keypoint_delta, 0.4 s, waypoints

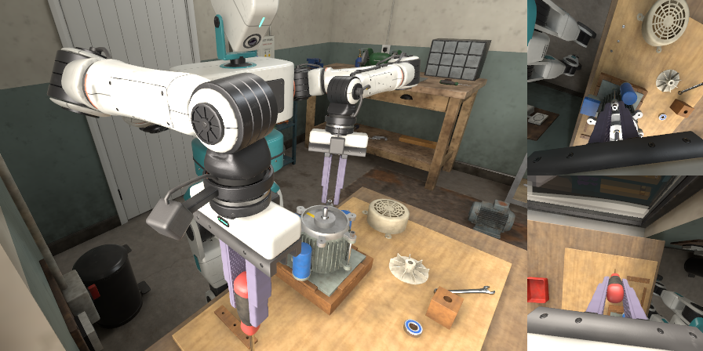R -28 336 254, 0 100 0, -70 0 71, 29. L 157 411 612, -7 98 -19, 96 2 -27, 18. Base. Camera 597, -1 49 87, 100 2 0

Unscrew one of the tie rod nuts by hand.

R500500500480499520520499480 L500500500479494476521506523
